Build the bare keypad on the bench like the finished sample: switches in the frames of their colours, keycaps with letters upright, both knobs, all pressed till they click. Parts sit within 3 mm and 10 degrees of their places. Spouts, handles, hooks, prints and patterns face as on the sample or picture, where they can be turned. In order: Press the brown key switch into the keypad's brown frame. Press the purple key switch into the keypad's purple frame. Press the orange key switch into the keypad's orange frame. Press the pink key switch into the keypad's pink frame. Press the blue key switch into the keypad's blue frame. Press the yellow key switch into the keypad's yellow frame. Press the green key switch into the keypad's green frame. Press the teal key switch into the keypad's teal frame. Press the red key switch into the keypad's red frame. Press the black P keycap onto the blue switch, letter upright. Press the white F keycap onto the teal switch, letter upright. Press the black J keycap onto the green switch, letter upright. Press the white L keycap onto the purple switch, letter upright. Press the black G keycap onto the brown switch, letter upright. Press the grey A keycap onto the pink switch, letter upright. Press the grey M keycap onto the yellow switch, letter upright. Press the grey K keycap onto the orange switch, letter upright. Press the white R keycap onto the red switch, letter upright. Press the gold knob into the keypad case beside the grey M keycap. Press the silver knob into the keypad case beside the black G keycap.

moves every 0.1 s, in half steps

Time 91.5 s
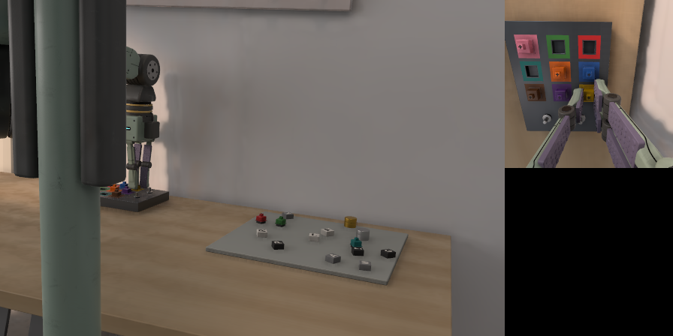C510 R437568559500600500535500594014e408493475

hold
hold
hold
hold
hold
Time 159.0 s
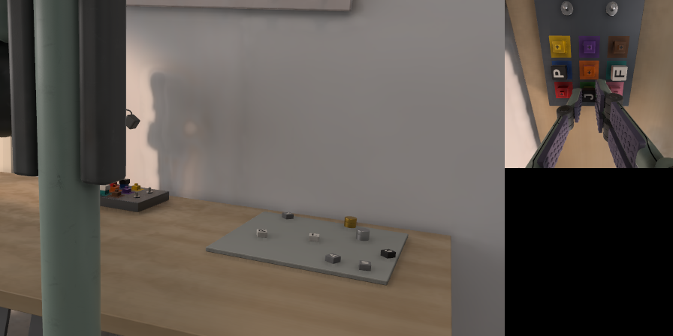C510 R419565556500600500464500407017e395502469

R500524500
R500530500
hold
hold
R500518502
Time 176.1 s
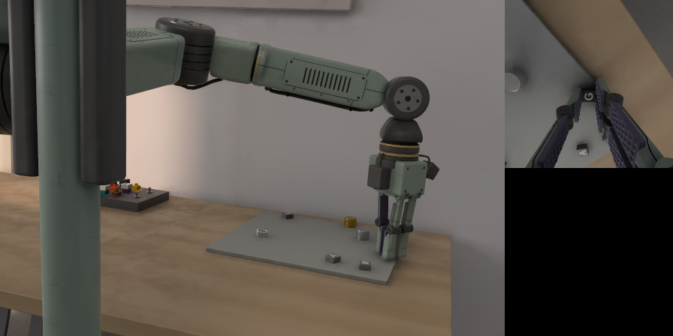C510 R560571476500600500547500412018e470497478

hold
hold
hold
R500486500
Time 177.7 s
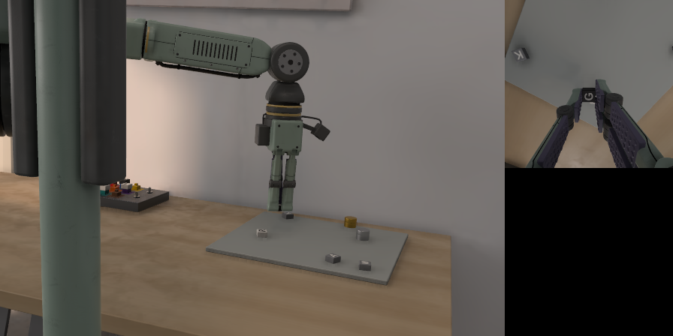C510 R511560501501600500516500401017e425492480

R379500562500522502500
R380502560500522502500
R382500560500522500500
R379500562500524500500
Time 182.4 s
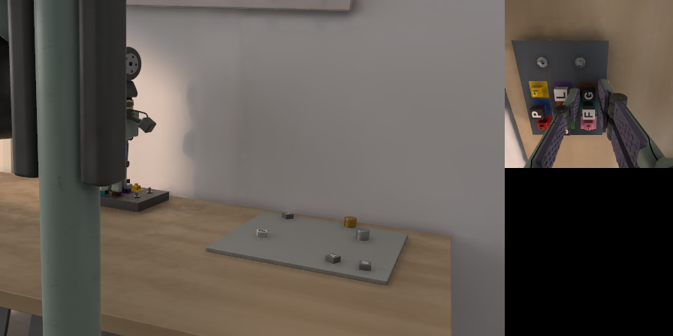C510 R430565541500600500465500407025e386499463

hold
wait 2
R500488500
R502474498
R511464493500496500500
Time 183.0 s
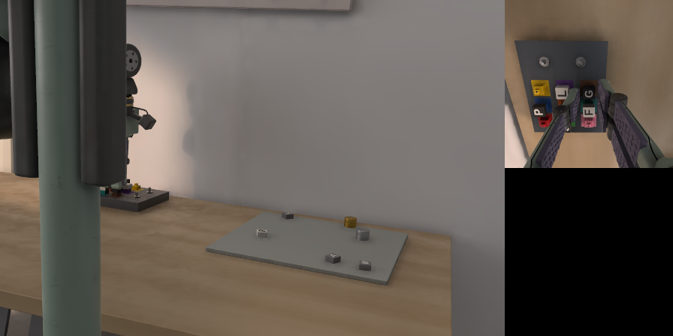C510 R430562541500600500464500407025e386498462

R524468483500492500500
R549480466500486500500
R571494450500480500500
R591500435500474500500
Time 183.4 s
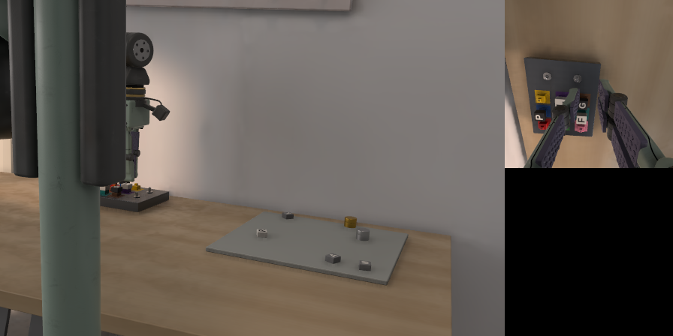C510 R439558535500600500474500404025e386495462

R600500428498470500500
R606500423498468500500
R608500423498468500500
R610500423500468500500
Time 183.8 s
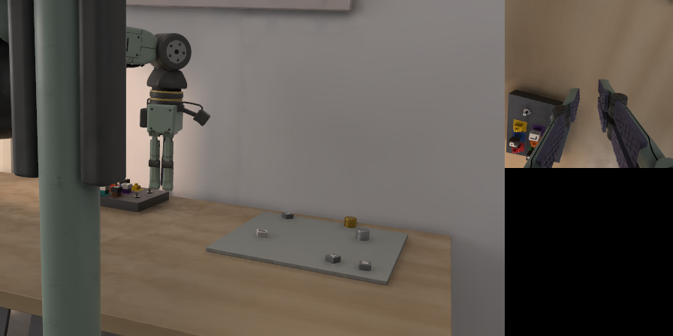C510 R458558522500600500492500400025e390491464

R606500425500468498500
R608500423500466498500
R606500423498466500500e556496533
R608500423498468500500e564492534
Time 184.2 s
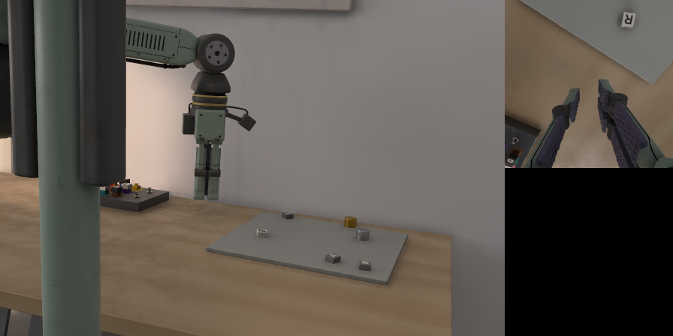C510 R480558506500600501515501401025e400489470

R608502425498468498500e570490533
R606500425500468498500e579486530
R606500423500468500500
R608500423500468500500
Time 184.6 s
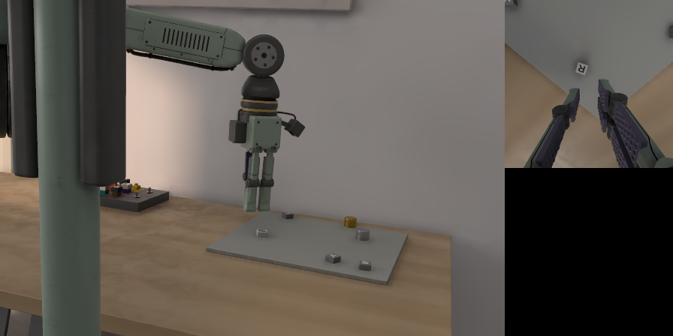C510 R505558488500600500540501408025e416486476

R606500425498468498500
R604502426498468498500
R597506430500470500500
R582520442500474500500
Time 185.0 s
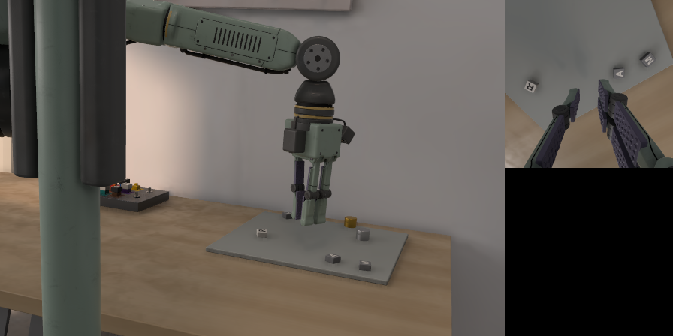C510 R526558473499600500559500419025e437484480

R562534455500480498500
R535536476
R515528490500496498500
R504514497
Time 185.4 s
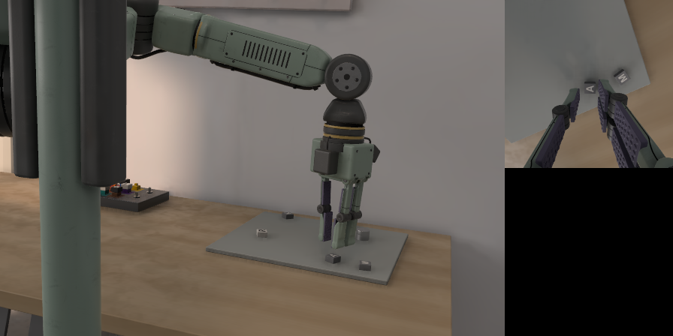C510 R535565466500600500566500425025e448486480

hold
hold
hold
hold
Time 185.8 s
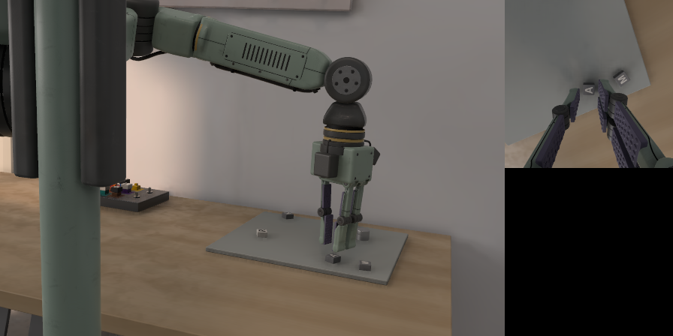C510 R535565466500600500566500425025e448487480

R500506500
R500514500500502500500
R500522500
R500524500500502500500
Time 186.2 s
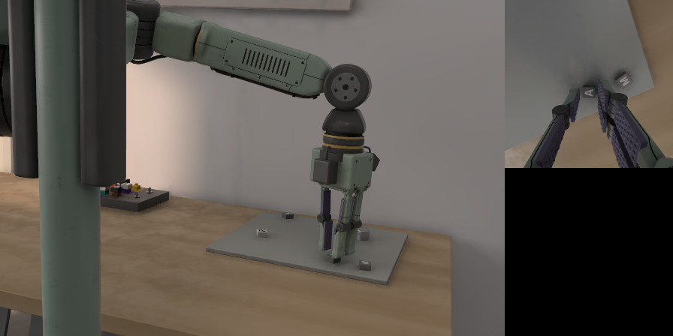C510 R535568466500600500566500425025e448488481

R500520500
R500514500
R500508500
hold
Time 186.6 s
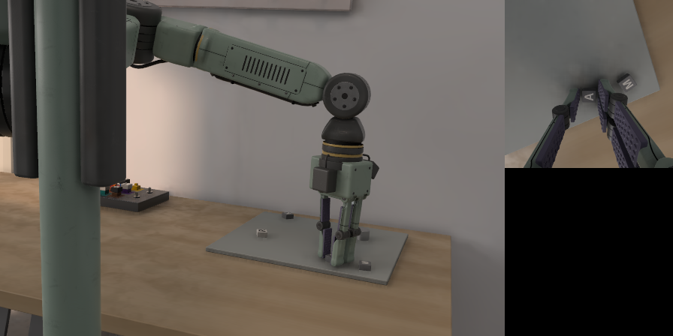C510 R535571466500600500565500424025e448489481

hold
hold
R500500500500500500475
hold
hold
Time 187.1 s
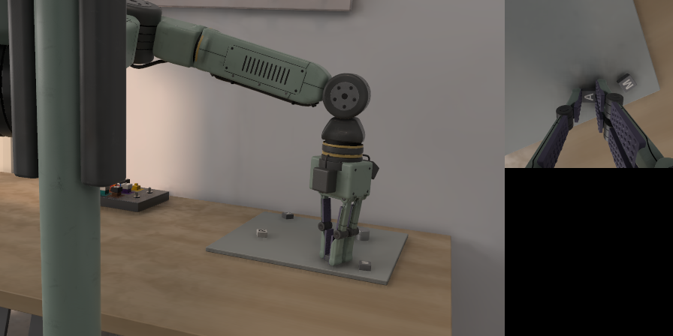C510 R535571466500600500565500424018e448489481

hold
hold
hold
hold
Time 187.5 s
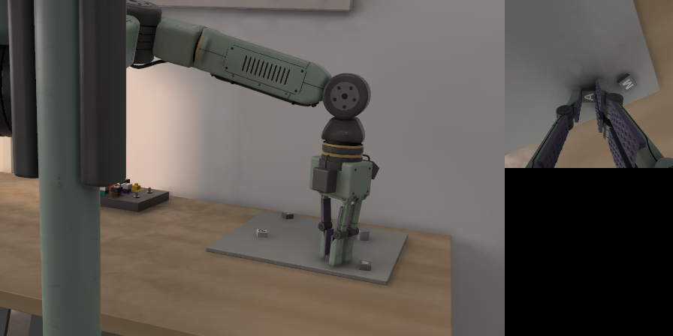C510 R535571466500600500565500424018e448489481

hold
R500484500
R498468502
R489452509500504500500
R474448517500508502500
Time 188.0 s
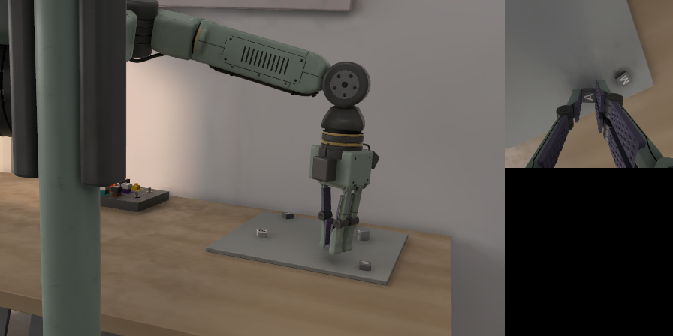C510 R534566467500600500565500424018e447487480

R452458532500512502500
R430478548500518500500
R405494565498524500500
R394500571498528500500
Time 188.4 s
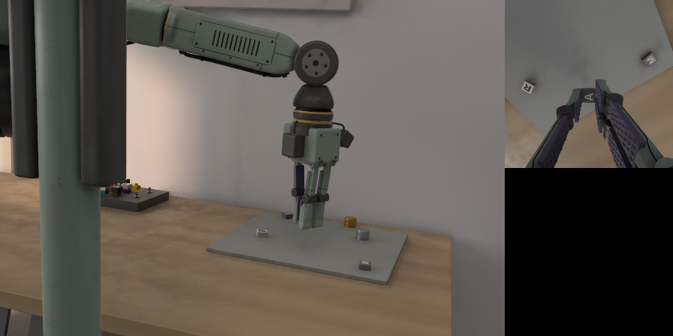C510 R521560476500600500555500416018e431484479

R390502575500528500500
R388502575500528502500
R390500575500528502500
R390500575500528502500
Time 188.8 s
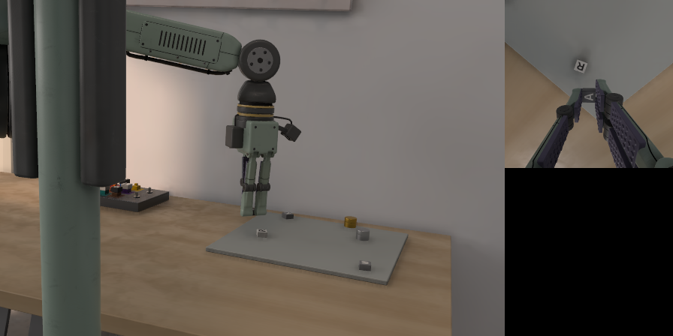C510 R501560489500600499539499408018e410486474

R390500575502528500500e420518466
R390500575502530500500
R390500575500530500500
R388500575500530502500
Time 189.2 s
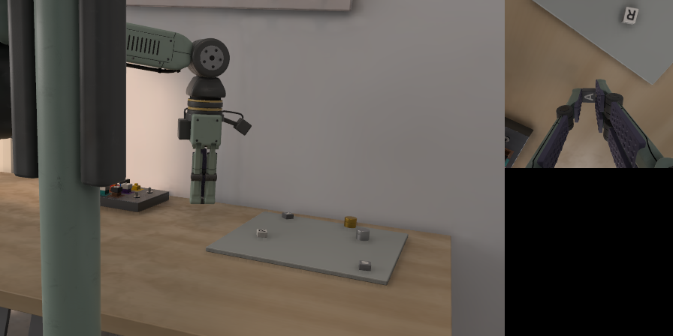C510 R475560507501600500517499402018e395490467

R390500575502528502500
R390500575502528500500
R392500575500528500500
R390502575500530500500
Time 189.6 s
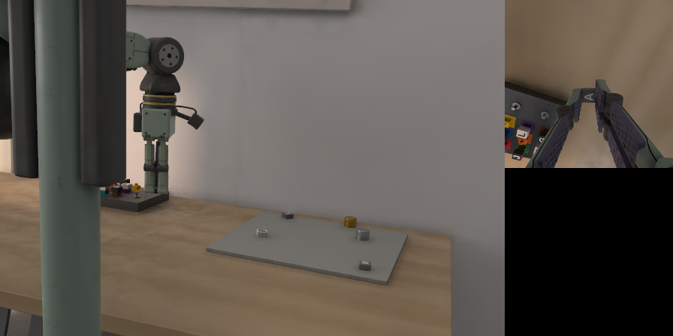C510 R452560522501600499497499400018e386493461

R394502573502530502500
R390500575502528502500
R394500571502528500500
R401504568502526500500
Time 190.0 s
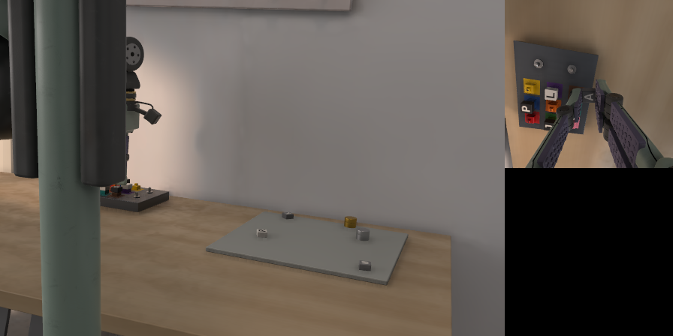C510 R430560537501600499477499403018e384496460

R416510558502522502500
R438514545502518502500
R469516524
R484512512502506500500
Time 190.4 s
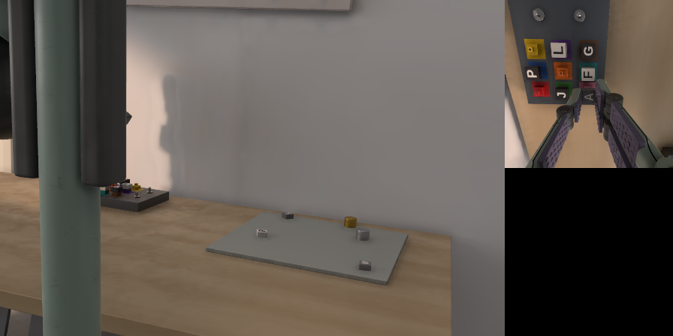C510 R416563546500600500466500406018e385499462

R498506504
R500502502500500500500
R502500500
hold
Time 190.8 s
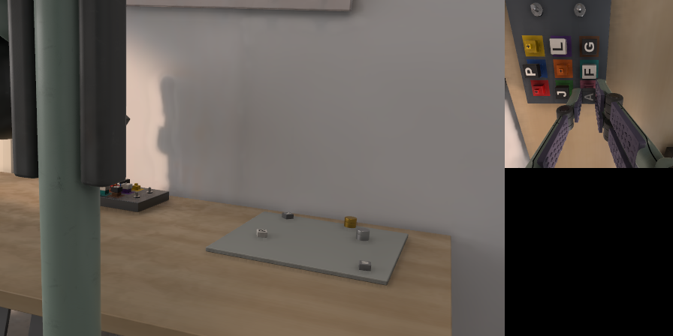C510 R416564547500600500465500406018e385499462

hold
R502502500
R502504500
R500508500
R500510500
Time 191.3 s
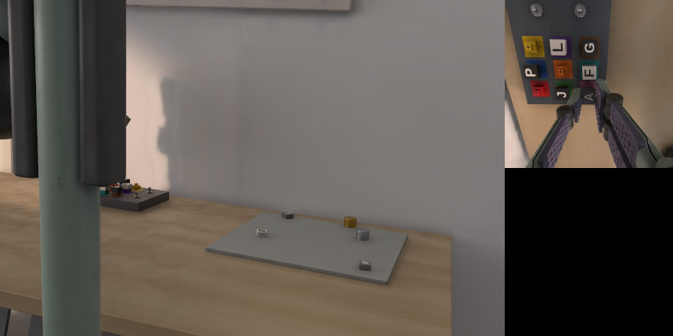C510 R416564547500600500465500406018e386500462

R500514500
R500518500
hold
R502510500
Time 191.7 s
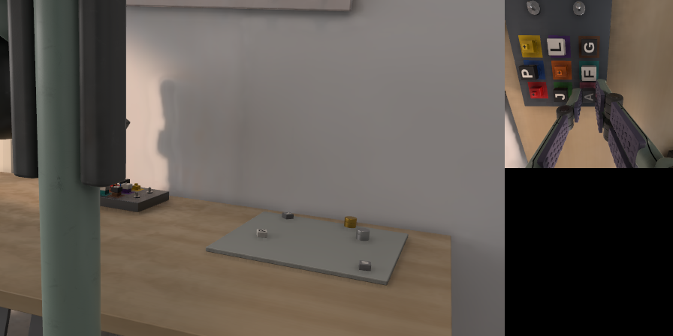C510 R416565547500600500465500406018e385500462

hold
hold
R500512500
R500518500
R500524500
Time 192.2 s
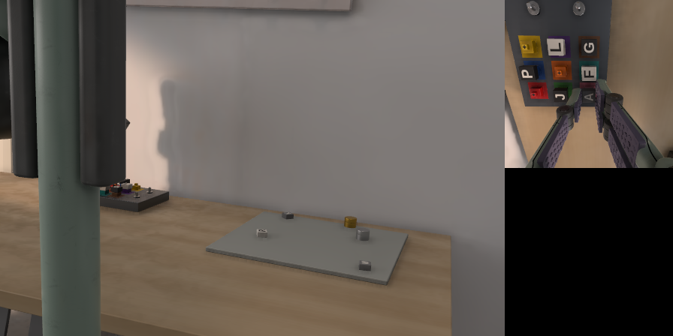C510 R416565547500600500465500406018e385501462

R500530500
hold
hold
R500520500
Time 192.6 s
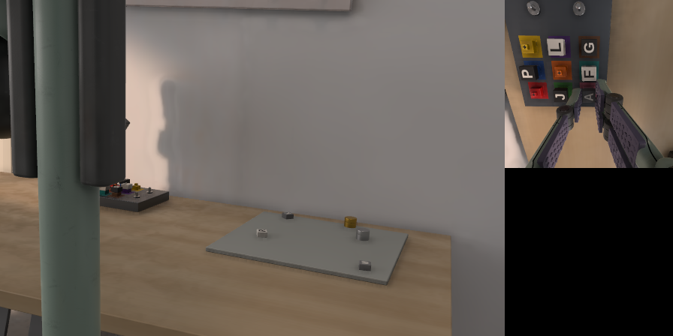C510 R416565547500600500465501406018e385501462

R502510500
R500502500
R500498500
R500496500
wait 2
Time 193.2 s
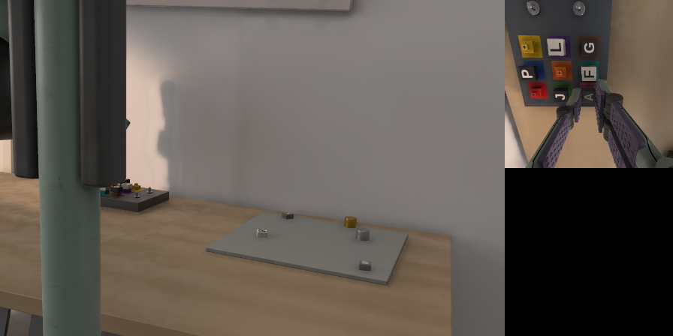C510 R416565547500600500465500406018e385500462

R500496500500500500510
R500496500500500500508
hold
hold
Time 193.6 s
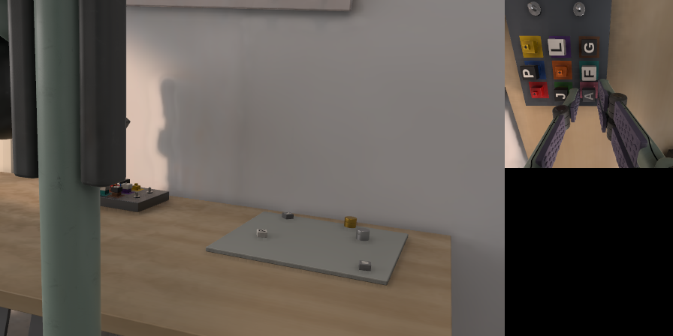C510 R416565547500600500465500406026e385500462

hold
hold
R500486500
R502474498
R511464493500496500500
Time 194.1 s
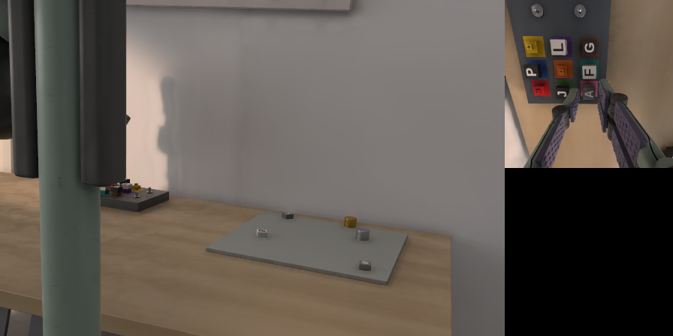C510 R416562547500600500465500406026e385499462

R524470483500490500500
R550480468500480500500
R572492453500472500500
R595498437500464500500
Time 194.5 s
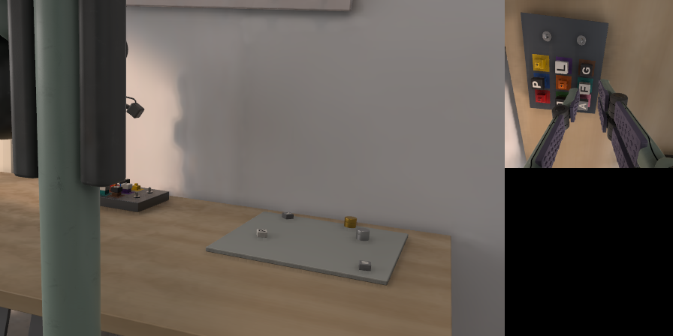C510 R425558541500600500477500403026e384495460

R603502430498460500500
R612502425498458500500
R614500426498456500500
R614500426500456498500
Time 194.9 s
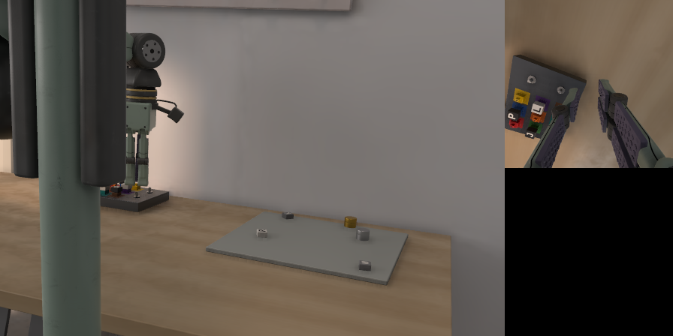C510 R447558526499600500506500400026e386491460

R612500427500458498500
R610500427498458498500
R610500427498458500500
R612500425498456500500
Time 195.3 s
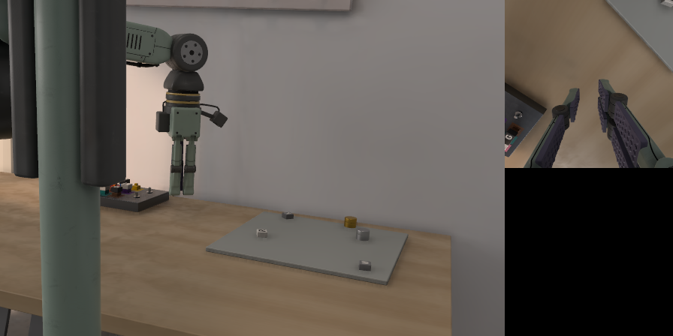C510 R470558511500600500535500406026e393487465

R612500425500456500500e558488533
R610500427500456498500
R610500429500458498500
R610500427498458498500
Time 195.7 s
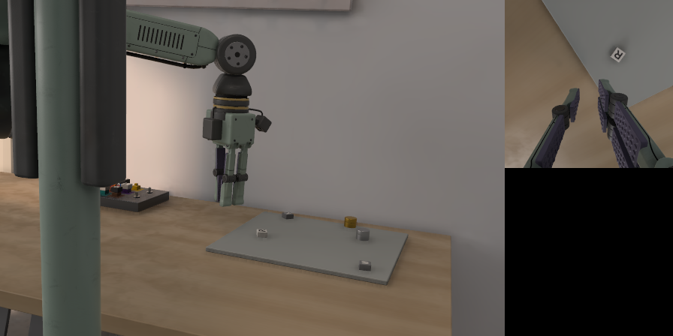C510 R493558496500600501562501421026e407484472

R610500425498456500500
R612500425500456500500
R612500427500456500500
R612500427500456498500
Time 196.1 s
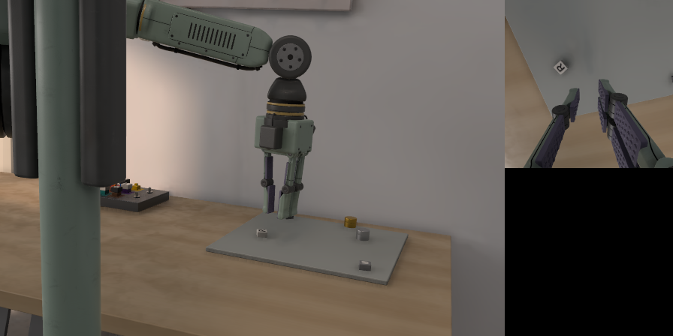C510 R516558481499600500582501443026e427481477

R610500429500456498500
R608502429500458498500
R601506432500462500500
R582520444500468500500
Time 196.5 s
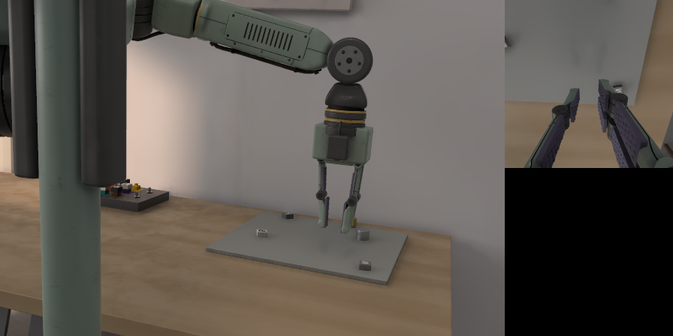C510 R537559466499600500595501470026e450479478

R564532456500474498500
R535534476498484498500
R515526490
R504516499
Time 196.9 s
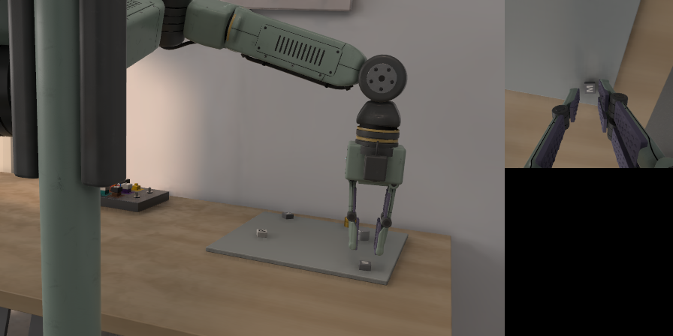C510 R547565460500600500598500482026e461482477

hold
hold
hold
R500506500500498500500
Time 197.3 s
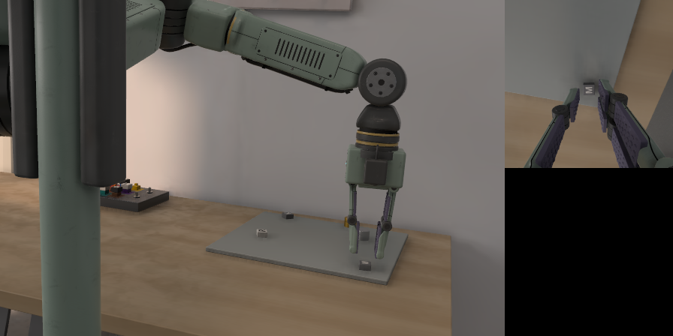C510 R547565460500600500598500482026e461482477

R500514500
R500522500500498500500
R500524500
R500520500
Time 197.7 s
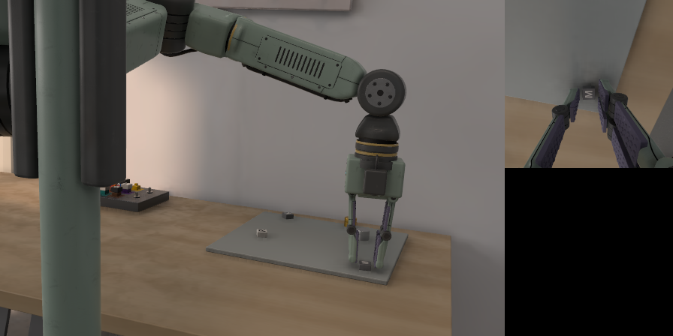C510 R547570460500600499599500483026e461484478

R500514500
hold
R500502500
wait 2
R500500500500500500474
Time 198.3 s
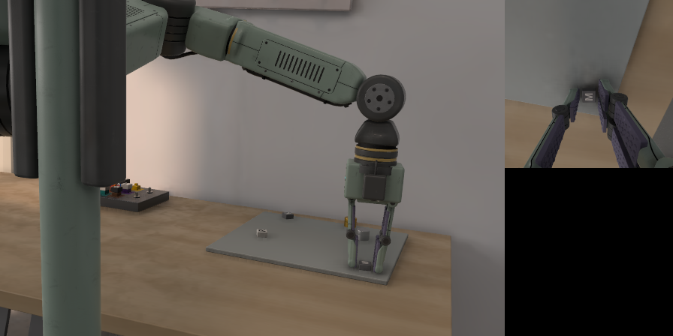C510 R547571460500600500599500483026e462485478

hold
hold
hold
hold
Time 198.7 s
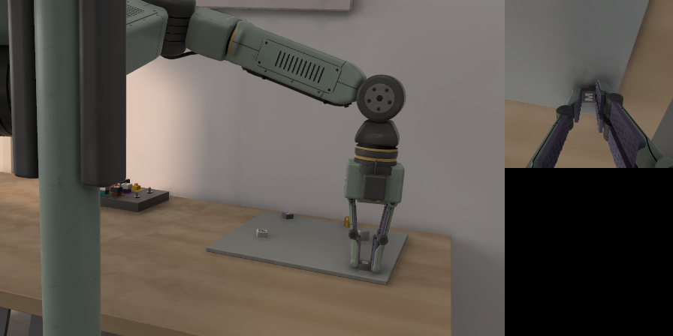C510 R547571460500600500599500483018e462485478

hold
hold
hold
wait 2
R500486500
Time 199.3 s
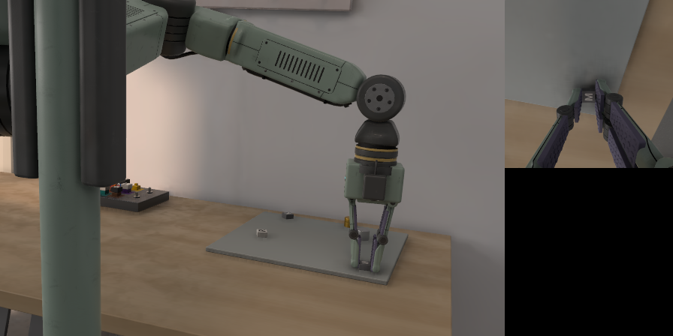C510 R547571460500600500599500483017e462485478

R498470500
R489452509500504500500
R475444521500510500500
R455458541500520500500
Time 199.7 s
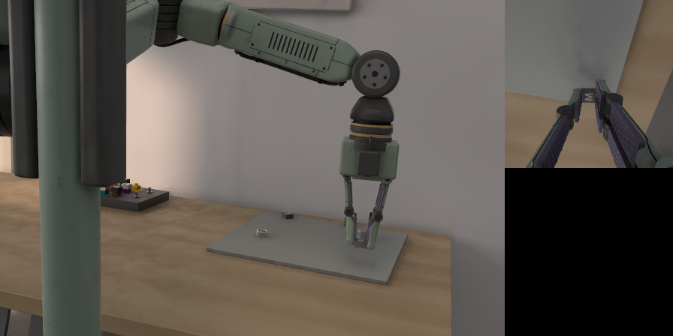C510 R543561462500600500598500478017e458481478

R434478562500530500500
R414496578500540500500
R405500587500544500500
R400500590500546502500
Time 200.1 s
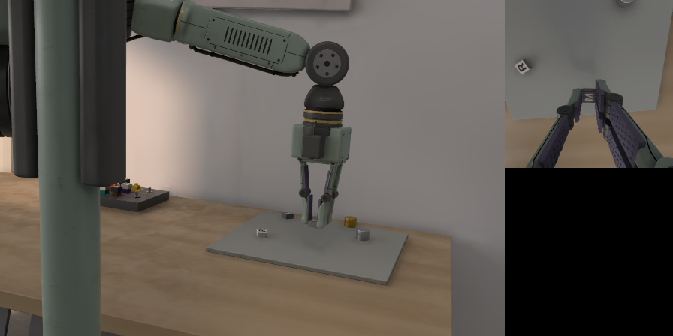C510 R528560476501600500590499455017e439481479

R400500592500546502500
R398500594500548500500
R400500590500548500500
R400500592502548502500
